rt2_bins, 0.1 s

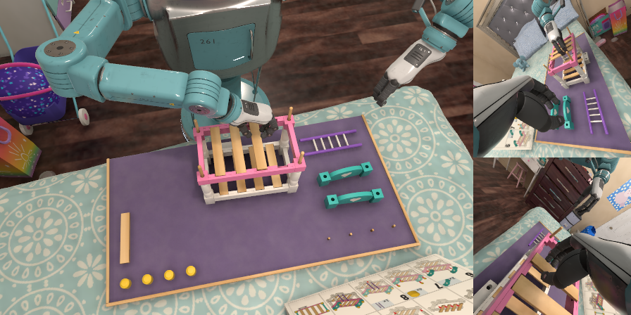R 519 31 198, 2 2 -100, 3 100 2, 20, tips 15 30 124, 24 65 125, 6 65 125. L 513 346 263, 0 0 -100, -50 87 0, 26, tips 16 -27 124, 24 -67 125, 6 -67 126. Base. Camera 916 -65 876, -45 5 -89, 18 98 -3

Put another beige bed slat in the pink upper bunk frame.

0 128 128 126 128 128 128 242 128 128 128 128 128 128 128 128 128 128 128 128 128 128 128 187 128 128 128 128 128 128 128 128 128 128 128 128
